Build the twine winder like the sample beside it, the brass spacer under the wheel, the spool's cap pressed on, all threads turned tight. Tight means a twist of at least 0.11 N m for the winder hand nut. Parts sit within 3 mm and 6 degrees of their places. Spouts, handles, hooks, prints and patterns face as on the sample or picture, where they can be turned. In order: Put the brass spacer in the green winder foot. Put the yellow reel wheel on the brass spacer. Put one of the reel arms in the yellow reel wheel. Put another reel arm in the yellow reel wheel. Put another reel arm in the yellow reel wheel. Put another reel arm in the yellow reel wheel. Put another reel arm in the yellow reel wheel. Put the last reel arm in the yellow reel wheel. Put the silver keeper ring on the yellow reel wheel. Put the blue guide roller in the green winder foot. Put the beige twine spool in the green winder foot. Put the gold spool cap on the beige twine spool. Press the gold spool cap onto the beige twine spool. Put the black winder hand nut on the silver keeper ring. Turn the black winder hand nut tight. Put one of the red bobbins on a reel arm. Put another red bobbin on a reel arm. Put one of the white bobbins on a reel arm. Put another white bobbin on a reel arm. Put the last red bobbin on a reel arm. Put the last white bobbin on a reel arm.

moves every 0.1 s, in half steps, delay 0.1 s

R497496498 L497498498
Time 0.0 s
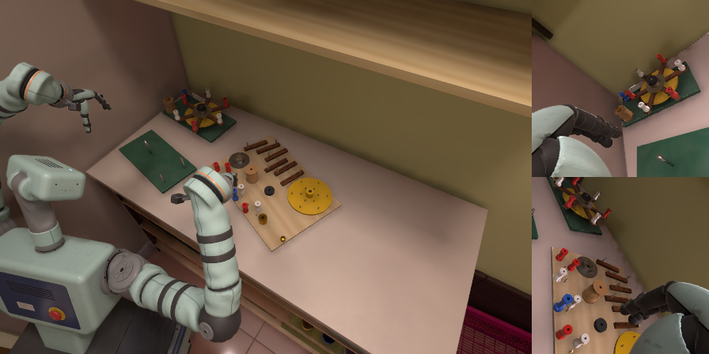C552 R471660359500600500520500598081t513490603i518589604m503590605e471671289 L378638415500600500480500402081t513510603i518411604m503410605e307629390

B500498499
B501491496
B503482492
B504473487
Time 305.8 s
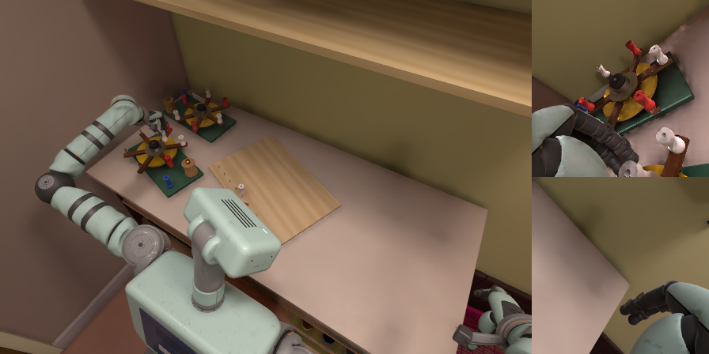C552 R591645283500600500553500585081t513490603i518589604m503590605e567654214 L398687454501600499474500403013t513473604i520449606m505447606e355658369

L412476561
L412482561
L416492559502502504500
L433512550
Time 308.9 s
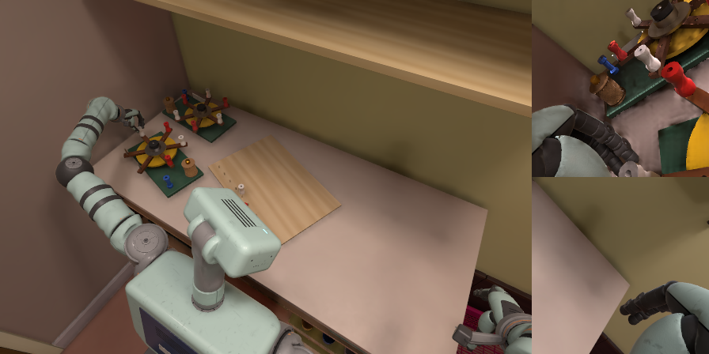C552 R591645283500600500553500585081t513490603i518589604m503590605e567654214 L367704476501600502472502404013t513474605i520449605m505448605e364658381

hold
Lt500491498i499504499m500504499
Lt500497499i500502499m500501499
Lt500501500i500499500m500499500
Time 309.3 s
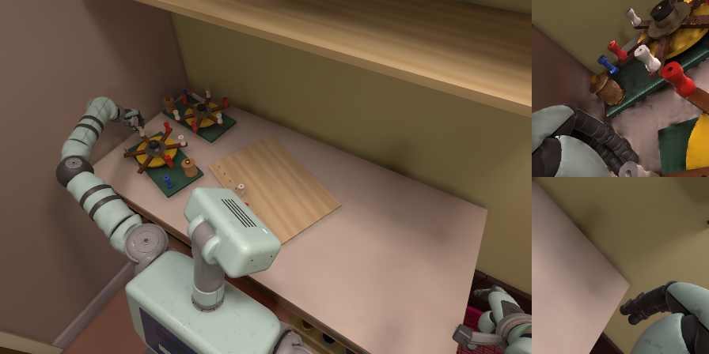C552 R591645283500600500553500585081t513490603i518589604m503590605e567654214 L367704476501600502472502404013t513474605i520449605m505448605e364658381

Lt500501500i500499500m500499500
Lt500501500i500498500m500498500
Lt500502500i500497500m500498500
Lt500506500i500493500m500494500
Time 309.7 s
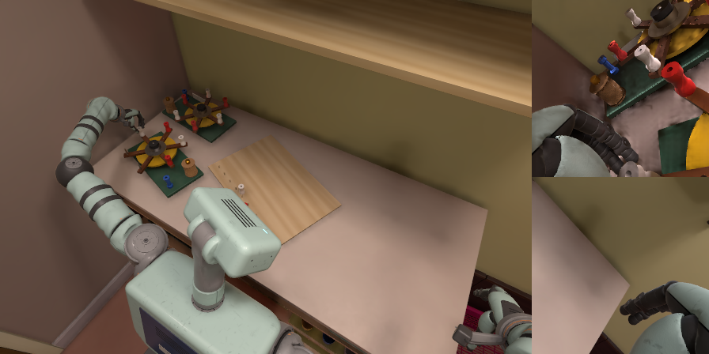C552 R591645283500600500553500585081t513490603i518589604m503590605e567654214 L367704476501600502472502404017t513476605i520448606m505446605e364658381

Lt500507500i500491500m500492500
Lm500494500
hold
hold
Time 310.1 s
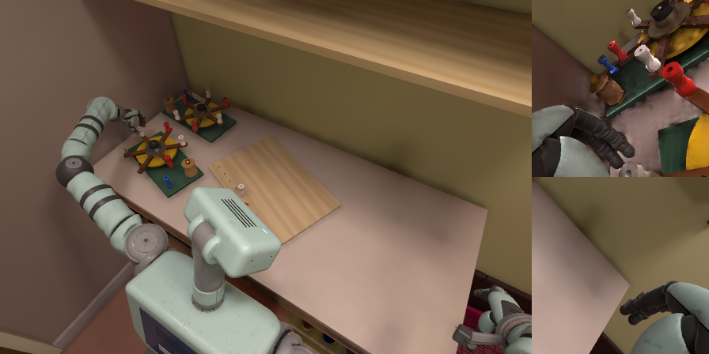C552 R591645283500600500553500585081t513490603i518589604m503590605e567654214 L367704476501600502472502404031t513482605i520439606m505439605e364658381

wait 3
L500494497
L504480495500502500500
L511466488500504500500
L533464470500512500500
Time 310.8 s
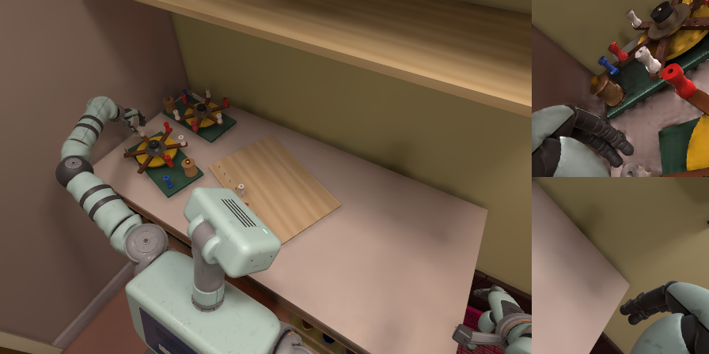C552 R591645283500600500553500585081t513490603i518589604m503590605e567654214 L368702476501600501472502404033t513483605i520438606m505438605e363658380

L556468452500522500500
L575480436500528500500
L588492426498534499500
L593496422498536499500
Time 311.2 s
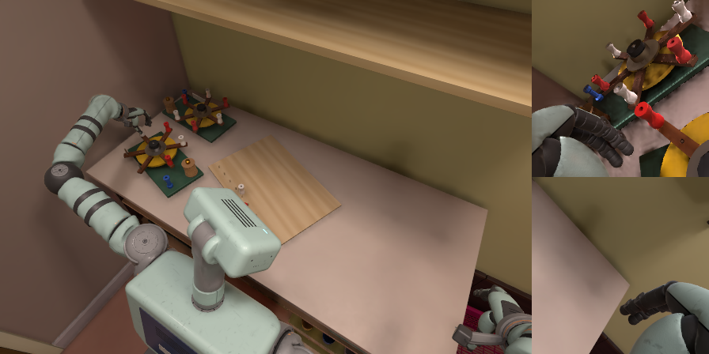C552 R591645283500600500553500585081t513490603i518589604m503590605e567654214 L379697467500600502458502409033t513483605i520438606m505438605e358657373

L596498422498536499500e484506475
L596500422498536499500
L593498422498536499500
L594498421497536498500
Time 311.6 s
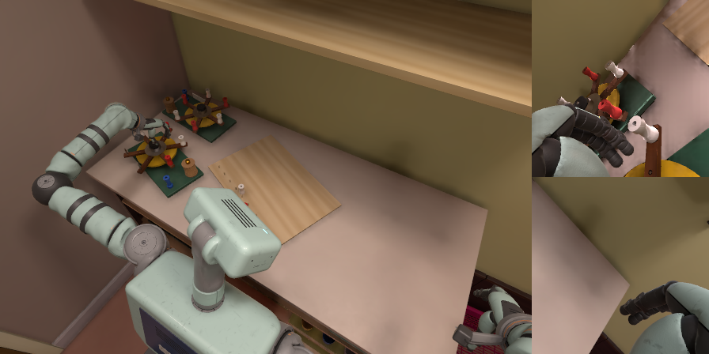C552 R591645283500600500553500585081t513490603i518589604m503590605e567654214 L400697450500600502435501424033t513483605i520438606m505438605e354657366

L594500421497536498500
L595500424498536499500
L596498422498536499500
L594498421498536499500
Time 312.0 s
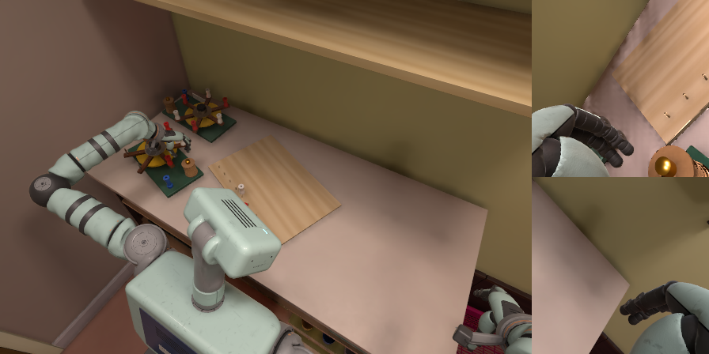C552 R591645283500600500553500585081t513490603i518589604m503590605e567654214 L421697434500600501417501444033t513483605i520438606m505438605e354657366

L593500422498536499500
L593500422498536499500
L594500421498536499500
L593500422498536499500
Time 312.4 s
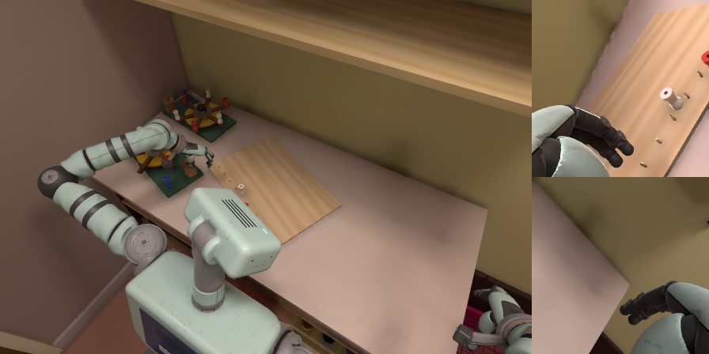C552 R591645283500600500553500585081t513490603i518589604m503590605e567654214 L443697417500600501405500468033t513483605i520438606m505438605e358655372

L593500422498536499500
L593500422498534499500e568488563
L591504426498534499500
L576518435498530499500
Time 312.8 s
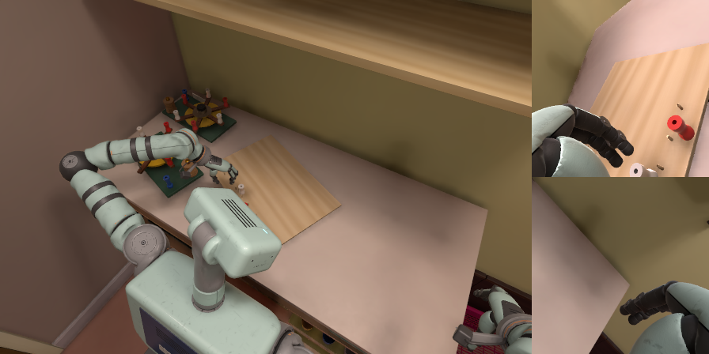C552 R591645283500600500553500585081t513490603i518589604m503590605e567654214 L464698401500600501400500494033t513483605i520438606m505438605e369654385

L557534450498522499500
L532538471498512499500
L510532487
L501516496
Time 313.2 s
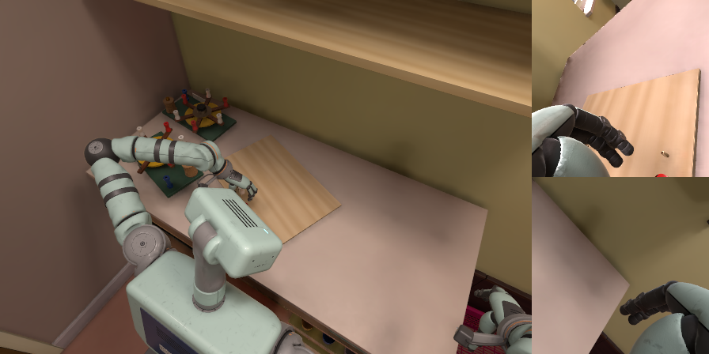C552 R592645283500600500553500585081t513490603i518589604m503590605e567654214 L477704390499600500401499511033t513483605i520438606m505438605e381653394

hold
hold
hold
hold
hold
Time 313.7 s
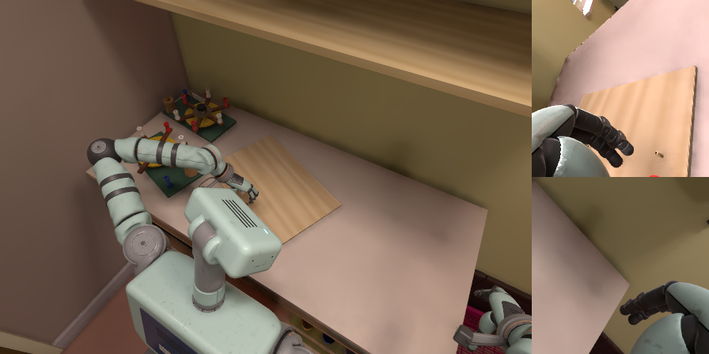C552 R592645283500600500553500585081t513490603i518589604m503590605e567654214 L477707390500600500401500511033t513483605i520438606m505438605e382654395

L496498502
hold
hold
hold
L498508499
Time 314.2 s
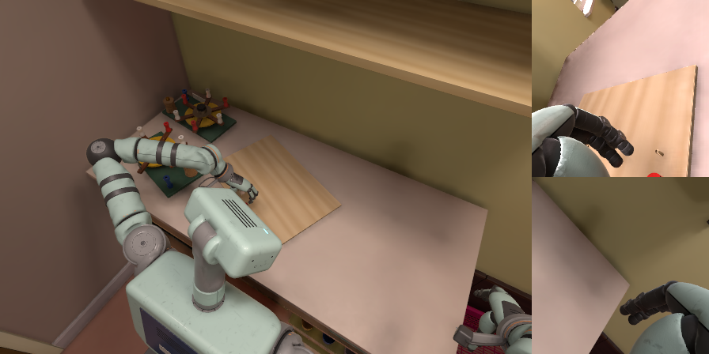C552 R592645283500600500553500585081t513490603i518589604m503590605e567654214 L477707390500600500401500511033t513483605i520438606m505438605e381654395

L497518498
L497528498
L498534499501502498500
L498528499
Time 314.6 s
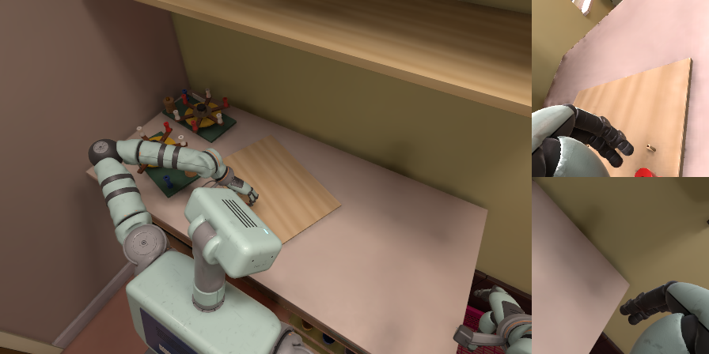C552 R592645283500600500553500585081t513490603i518589604m503590605e567654214 L477712390500600500401500511033t513483605i520438606m505438605e382655395

L498518499
L498508499
hold
hold
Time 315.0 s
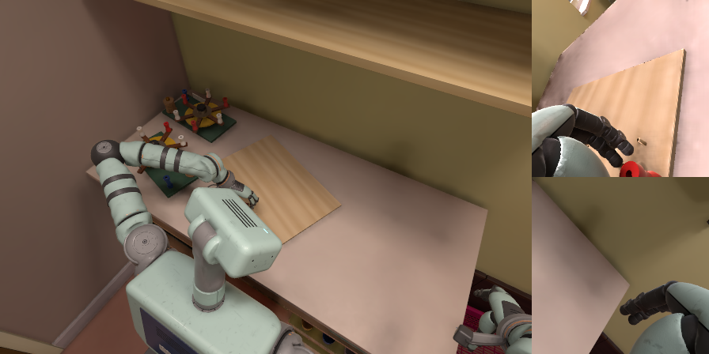C552 R592645283500600500553500585081t513490603i518589604m503590605e567654214 L477716390500600500401500512033t513483605i520438606m505438605e382657396

Lt500495500i500504500m500502501
Lt500489500i500509500m500508501
Li500513500m500512500
Li500506500m500509500
Lt500495499i499506499m500506499
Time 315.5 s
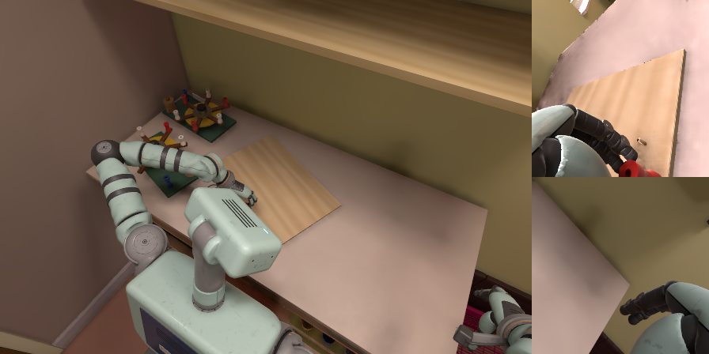C552 R592645283500600500553500585081t513490603i518589604m503590605e567654214 L477716390500600500401500512016t513475605i521447606m505446606e382657396

Lt500494498i499502499m500501499
Lt501490497i499504499m500502498
Lt501486495i499505498m500504497
Lt501488496i499506498
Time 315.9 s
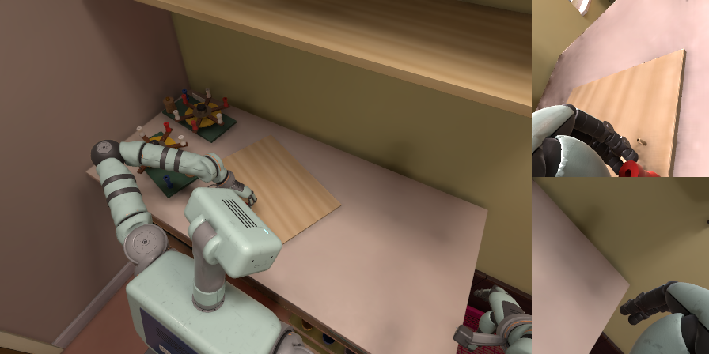C552 R592645283500600500553500585081t513490603i518589604m503590605e567654214 L477716390500600500401500512015t513474605i520447606m505447606e382657396

Li499507498m500506498
hold
hold
hold
